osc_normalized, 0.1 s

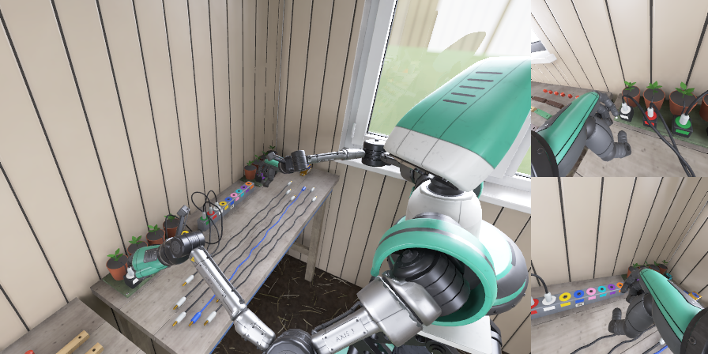R 657 -161 145, 42 20 -88, 74 -64 21, 18, tips 16 23 107, 17 70 108, 6 43 74, -10 40 67, -21 39 59. L 700 349 99, 34 -25 -91, -76 -64 -11, 18, tips 17 -23 106, 17 -70 108, 7 -43 74, -10 -40 66, -21 -39 59. Base. Camera 144 680 734, 44 -75 -50, -85 -52 3

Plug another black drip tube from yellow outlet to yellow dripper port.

[0.005, -0.086, -0.014, -0.086, 0.055, 0.058, 0.61, 0.000, 0.000, 0.000, 0.000, 0.000, 0.000, 0.000, 0.000, 0.000, 0.000, 0.000, 0.000, 0.000, 0.000, 0.000, -0.025, -0.027, 0.002, 0.079, 0.049, -0.057, 0.61, 0.000, 0.000, 0.000, 0.000, 0.000, 0.000, 0.000, 0.000, 0.000, 0.000, 0.000, 0.000, 0.000, 0.000, 0.000, 0.000, 0.000, 0.000]
